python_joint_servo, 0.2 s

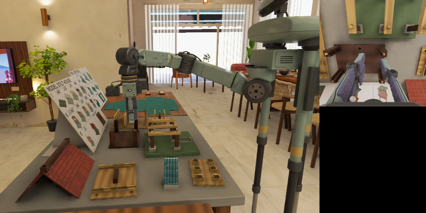R joints 33 109 -88 79 -71 96 47, 794 83 115, -2 0 -100, 0 100 0, 35. Torso joints 582. Base. Camera 742 996 384, -7 -97 -24, -100 7 -2
arm.servo_j([0.577, 1.895, -1.536, 1.379, -1.243, 1.677, 0.821])
arm.gripper.move(0.035)
torso.move(0.582)
base.move(0.000, 0.000, 0.000)

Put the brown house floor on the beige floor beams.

arm.servo_j([0.440, 1.869, -1.584, 1.161, -1.286, 1.679, 0.732])
